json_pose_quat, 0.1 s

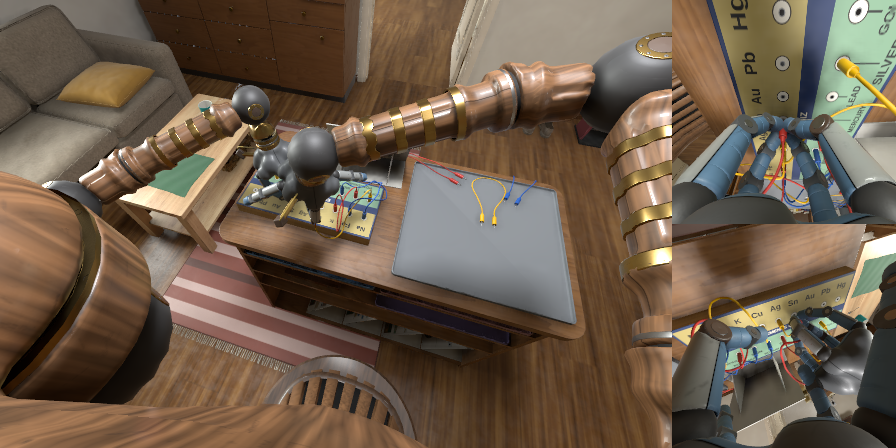R 526 242 171, 42 28 -86, 72 48 50, 69, tips 0 -44 178, 145 0 158, 0 45 177, -146 0 157. L 579 317 69, -2 -23 -97, 70 69 -17, 6, tips 0 11 178, 14 -1 178, 0 -14 177, -12 1 178. Base. Camera 103 25 722, 53 17 -83, 31 -95 0
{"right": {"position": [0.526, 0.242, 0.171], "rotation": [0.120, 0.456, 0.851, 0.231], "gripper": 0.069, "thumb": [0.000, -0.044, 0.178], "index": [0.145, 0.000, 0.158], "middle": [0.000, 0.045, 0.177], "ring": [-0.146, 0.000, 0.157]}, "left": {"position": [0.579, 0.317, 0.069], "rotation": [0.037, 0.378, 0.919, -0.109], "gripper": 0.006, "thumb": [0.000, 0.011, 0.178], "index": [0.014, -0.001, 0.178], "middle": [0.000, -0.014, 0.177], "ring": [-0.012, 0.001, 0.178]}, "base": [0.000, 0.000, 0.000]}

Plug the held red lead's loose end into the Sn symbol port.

{"right": {"position": [0.526, 0.243, 0.178], "gripper": 0.070, "thumb": [0.000, -0.044, 0.177], "middle": [0.000, 0.045, 0.178], "ring": [-0.147, 0.000, 0.157]}, "left": {"position": [0.579, 0.318, 0.068], "rotation": [0.036, 0.378, 0.919, -0.108], "gripper": 0.000, "thumb": [0.000, -0.007, 0.166], "index": [-0.014, 0.000, 0.159], "middle": [0.000, 0.012, 0.160], "ring": [0.015, 0.000, 0.160]}}
